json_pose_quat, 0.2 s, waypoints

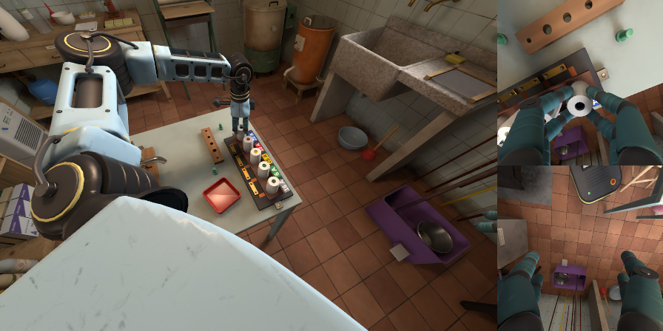R 388 -321 255, 0 0 -100, 38 93 0, 112, tips 19 -66 131, 19 66 131, -19 66 131, -19 -66 131. L 481 334 85, -1 0 -100, 84 54 0, 16, tips 19 15 130, 19 -17 131, -19 -16 131, -19 16 131. Base. Head 35 57. Camera 111 40 548, 44 31 -84, 57 -82 0
{"right": {"position": [0.388, -0.321, 0.255], "rotation": [0.000, -0.192, -0.981, 0.001], "gripper": 0.112, "thumb": [0.019, -0.066, 0.131], "index": [0.019, 0.066, 0.131], "middle": [-0.019, 0.066, 0.131], "ring": [-0.019, -0.066, 0.131]}, "left": {"position": [0.481, 0.334, 0.085], "rotation": [0.003, -0.478, -0.879, 0.000], "gripper": 0.016, "thumb": [0.019, 0.015, 0.130], "index": [0.019, -0.017, 0.131], "middle": [-0.019, -0.016, 0.131], "ring": [-0.019, 0.016, 0.131]}, "base": [0.000, 0.000, 0.000], "head": [0.610, 0.995]}

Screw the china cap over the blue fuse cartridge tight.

{"left": {"position": [0.481, 0.334, 0.086], "rotation": [0.001, -0.713, -0.701, 0.001], "gripper": 0.001, "thumb": [0.019, 0.007, 0.127], "index": [0.019, -0.003, 0.125], "middle": [-0.019, -0.001, 0.124], "ring": [-0.019, 0.001, 0.125]}}
